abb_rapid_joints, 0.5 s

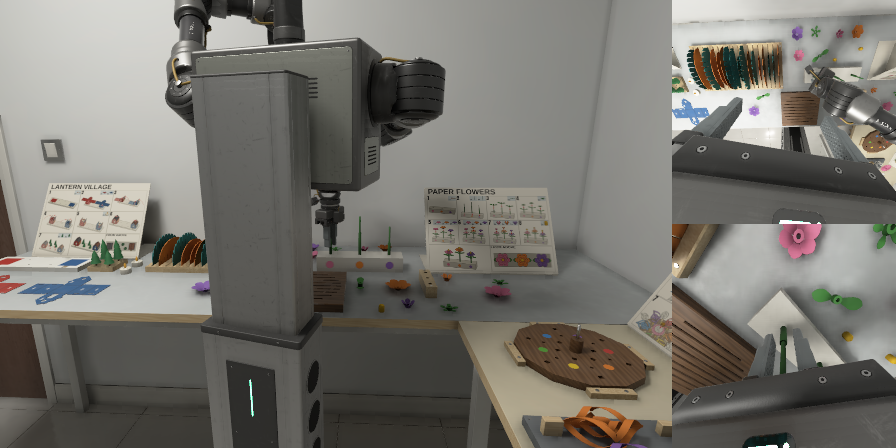R joints 82 -14 -117 71 -64 1 102, 468 66 91, 0 0 -100, 97 -25 0, 26. L joints 147 25 -124 104 -73 48 161, 471 228 543, 0 0 -100, 0 -100 0, 110. Torso joints 853. Base. Camera -742 -369 474, 92 32 -24, 32 -95 -1
T_ROB_R: MoveAbsJ [82.5,-14.0,-116.5,71.5,-64.2,0.8,101.9], vmax, fine, tool0;
T_ROB_R: g_MoveTo 25.7;
T_ROB_L: MoveAbsJ [147.4,24.6,-124.3,104.2,-72.7,47.6,160.9], vmax, fine, tool0;
T_ROB_L: g_MoveTo 110.0;
Set_torso [853.4];
Set_base [0.0,0.0,0.0];

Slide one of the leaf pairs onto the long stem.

T_ROB_R: MoveAbsJ [90.2,-11.7,-111.6,80.1,-68.5,4.0,107.0], vmax, fine, tool0;
T_ROB_L: MoveAbsJ [146.6,24.4,-124.2,104.1,-72.2,47.1,160.9], vmax, fine, tool0;
Set_torso [850.5];
